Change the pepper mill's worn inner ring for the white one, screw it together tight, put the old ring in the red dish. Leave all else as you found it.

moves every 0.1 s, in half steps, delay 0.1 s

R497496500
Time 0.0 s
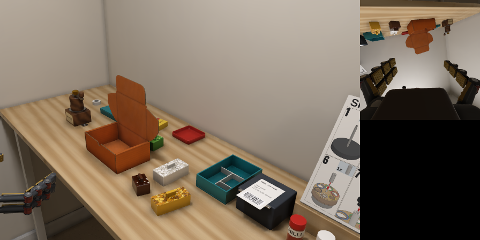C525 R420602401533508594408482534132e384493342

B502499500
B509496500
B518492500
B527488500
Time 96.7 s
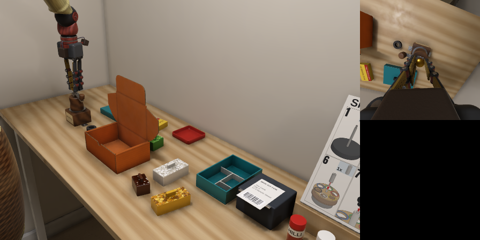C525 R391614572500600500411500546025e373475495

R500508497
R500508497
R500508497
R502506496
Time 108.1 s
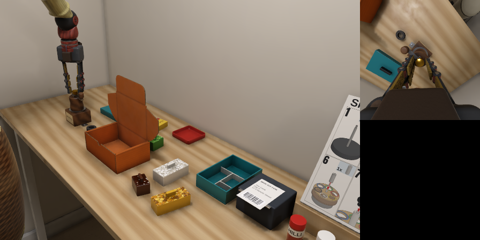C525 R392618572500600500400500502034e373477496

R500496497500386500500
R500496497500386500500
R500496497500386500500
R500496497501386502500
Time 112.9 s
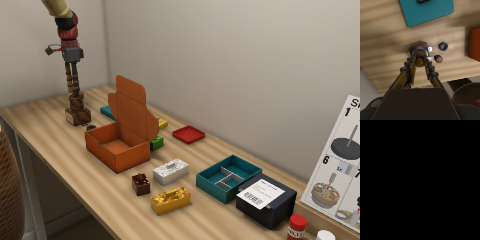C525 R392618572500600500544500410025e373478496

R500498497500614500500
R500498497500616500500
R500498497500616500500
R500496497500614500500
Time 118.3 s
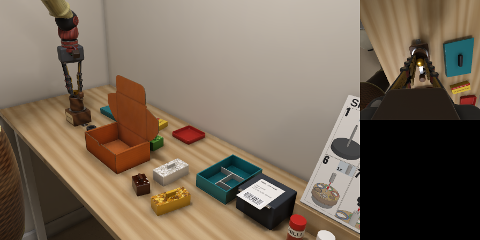C525 R392618572500600500587500550025e373478496

R499496496500610500500
R499496496498610501500
R500496497498610501500
R500496497500610500500
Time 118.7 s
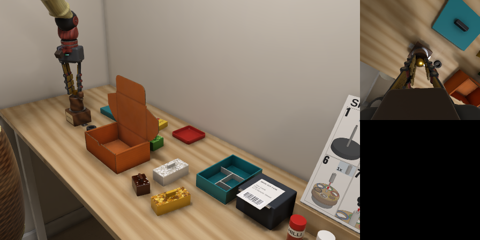C525 R392618572500600500596500474025e373478496

R500496497500606500500
R500496497500592500500
R500496497500578500500
R500496497498570501500
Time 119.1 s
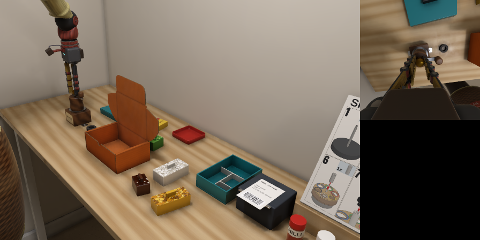C525 R392618572500600500553500415025e373478496

R500496497498566501500
R500496497500552500500
R500496497500488500500
hold
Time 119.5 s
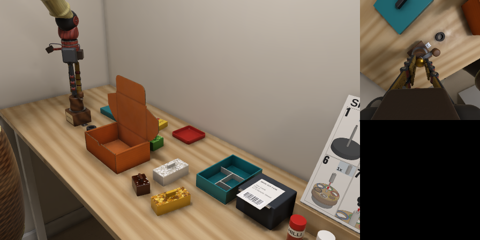C525 R392618572500600499511499401025e373478496

R500496497501482502500
hold
hold
R500496497502536499500
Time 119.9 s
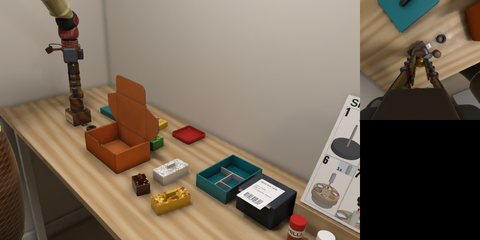C525 R392618572500600499524499403025e373478496

R500496497502574499500
R500496497501588502500
R500496497501578502500
R503496497503550500500
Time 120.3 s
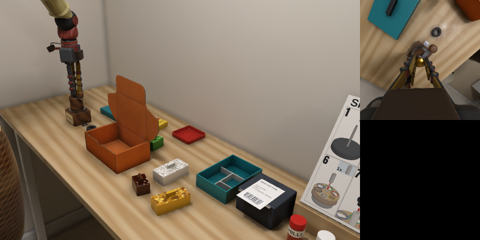C525 R391618572500600499484499401026e373479496

R502496496502520499500
hold
hold
hold
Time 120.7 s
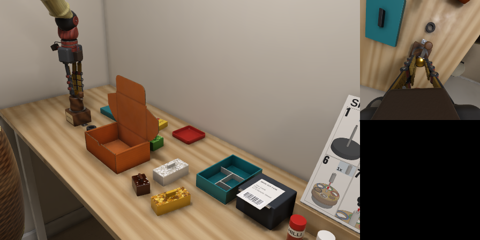C525 R391618572500600500463500407025e373478496

hold
R502496496500526500500
R502496496500550500500
R502496496500560500500
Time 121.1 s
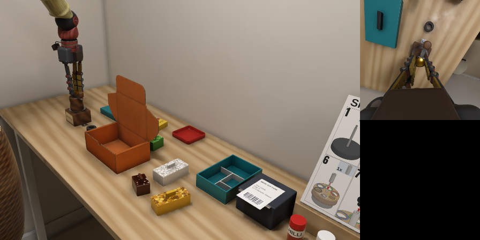C525 R391618572500600500453500412025e373478496

R502496496500554500500
R502496496500536500500
hold
hold
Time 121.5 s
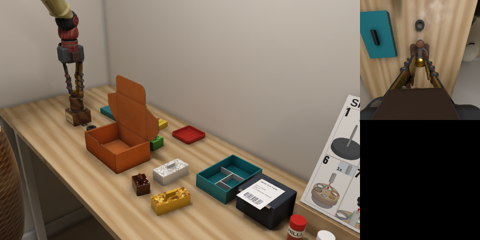C525 R392618572500600500429500430025e373478496

hold
R500496497500502500510
hold
hold
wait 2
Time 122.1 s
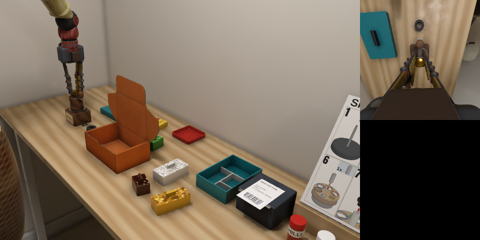C525 R392618572500600500428500430027e373478496

hold
hold
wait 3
R502472496500502500519
R505448493503504500500
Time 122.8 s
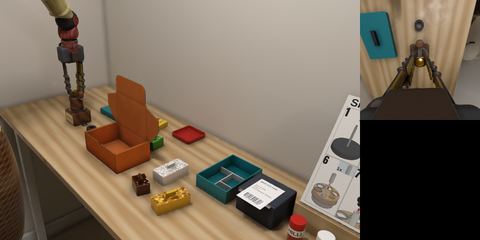C525 R392618572500600500428500430035e373478496

R518428480510512502500
R531432459512520505500
R547448443516526507500
R555478434518528509500
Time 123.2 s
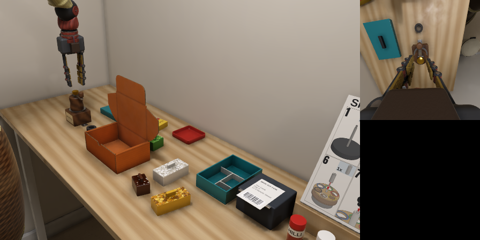C525 R395606569498600506422502437039e374469486

R553516436519530510500
R548542445520532509500
R536564455519532508500
R527574467519530508500
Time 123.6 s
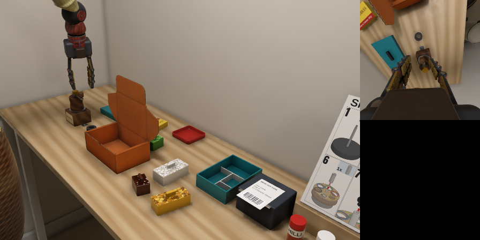C525 R406608556494598521410504456054e380465475

R520586473520530509500
R516590479520532509500
R511586485518528506500
R505576491514522504500
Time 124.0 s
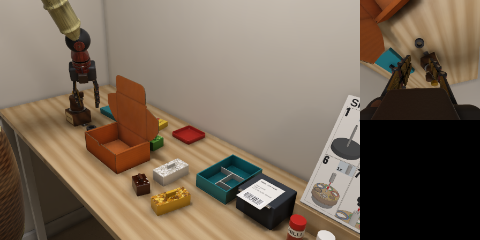C525 R410626551494593535403502477054e385475474

R501552494510514502500
R499528498506508501500
R498510501504504499500
R499506498
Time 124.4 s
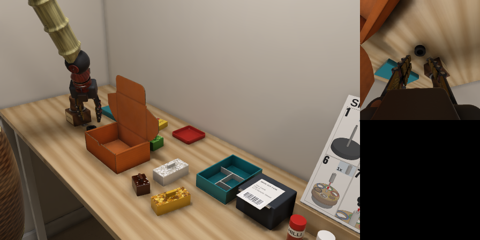C525 R411638550496591542401501489054e385487472

hold
hold
hold
R500514497
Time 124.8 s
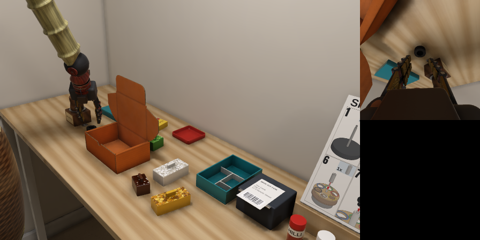C525 R411639550497590543401501490054e385489471

R500532497
R499538496
R500530497
R500518497
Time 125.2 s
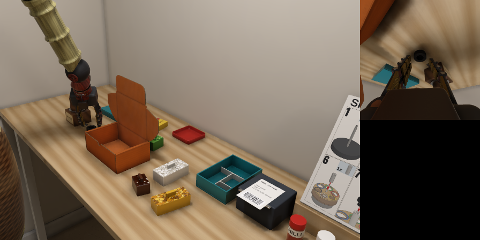C525 R411646550496590543401501490054e386493472

R500508497
hold
hold
R500496497
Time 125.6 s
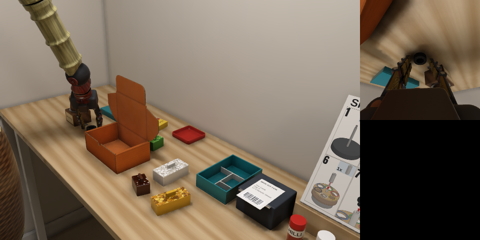C525 R411648550496590543401501490054e386496473

R500496497500500500460
R500496497500500500460
R500496497501500502460
hold
R500498497500500500460
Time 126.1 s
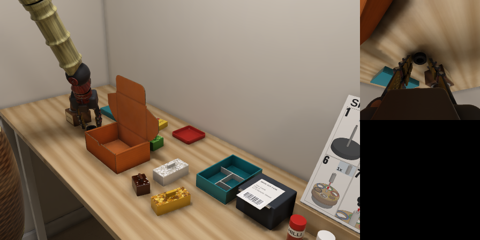C525 R411648550496590543401501490045e386496473

R499498498500500500460
hold
R500498497
hold
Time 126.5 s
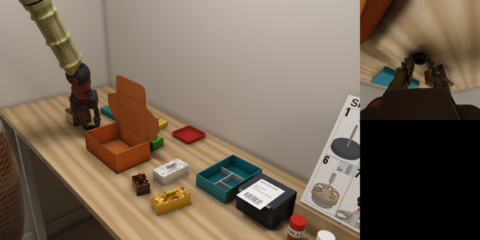C525 R411648550496590543401501490037e386496473

hold
R499480496
R498460494
R497426497
